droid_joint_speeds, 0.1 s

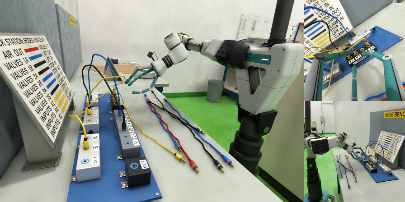R joints 123 78 -112 143 -136 74 48, 539 -283 126, 81 -10 -58, -55 -46 -69, 56, tips 0 -34 200, 30 17 199, -30 17 200. Torso joints 276. Base. Camera 682 523 354, -29 -89 -35, -96 29 6

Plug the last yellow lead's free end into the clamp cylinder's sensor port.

[0.05, 0.05, 0.05, 0.04, 0.15, 0.04, -0.06, 0.68, 0.000, 0.000, 0.000, 0.000, 0.000, 0.000, 0.000, 0.000, 0.000, 0.000, 0.000, 0.000, 0.00]
